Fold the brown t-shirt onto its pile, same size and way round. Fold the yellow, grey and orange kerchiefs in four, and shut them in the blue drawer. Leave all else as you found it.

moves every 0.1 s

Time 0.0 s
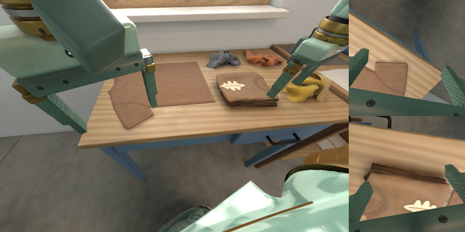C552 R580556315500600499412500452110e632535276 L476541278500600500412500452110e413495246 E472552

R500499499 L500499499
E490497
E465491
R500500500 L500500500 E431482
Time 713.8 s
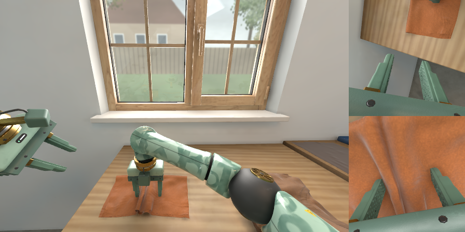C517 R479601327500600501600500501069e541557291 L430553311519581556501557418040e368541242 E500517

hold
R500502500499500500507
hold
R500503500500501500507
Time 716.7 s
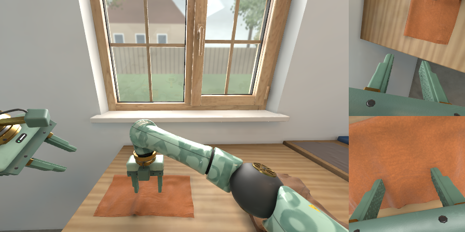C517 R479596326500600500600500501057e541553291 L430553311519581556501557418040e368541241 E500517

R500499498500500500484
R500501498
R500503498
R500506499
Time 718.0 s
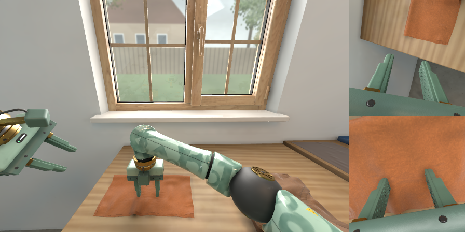C517 R479600326500600500600500501054e541556291 L430553311519581556501557418040e368541241 E500517

R500503499
R500503500
R500503500
R500503499
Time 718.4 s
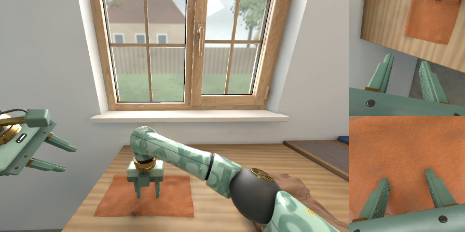C517 R479601326500600500600500501054e541557291 L430553311519581556501557418040e368541241 E500517

R501504499
R501504499500500500495
R500503499
hold
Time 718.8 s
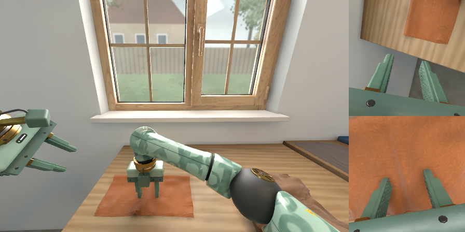C517 R479601326500600500600500501049e541557291 L430553311519581556501557418040e368541242 E500517

R500503500
R500503500500500500496
hold
R501503499500500500494
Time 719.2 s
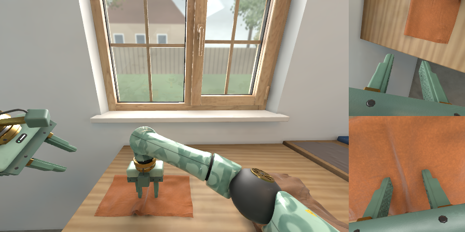C517 R479601326500600500600500501045e541557291 L430553311519581556501557418040e368541242 E500517

hold
R500503500500500500496
hold
R500503500500500500495
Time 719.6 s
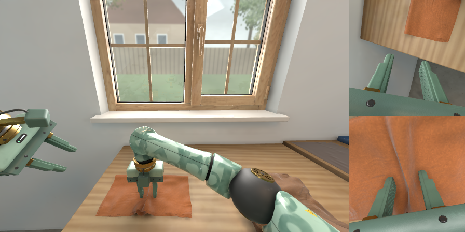C517 R479601326500600500600500501031e541557291 L430553311519581556501557418040e368541242 E500517

hold
R500503499500500500496
hold
R500503500500500500494
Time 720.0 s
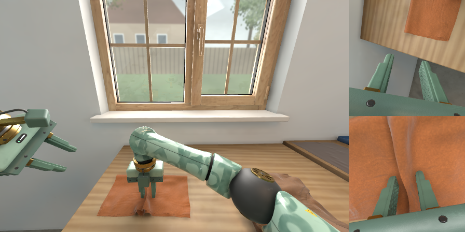C517 R479601326500600501600500501021e541557291 L430553311519581556501557418040e368541242 E500517

hold
R501503500500500500496
hold
R500503500500500500495
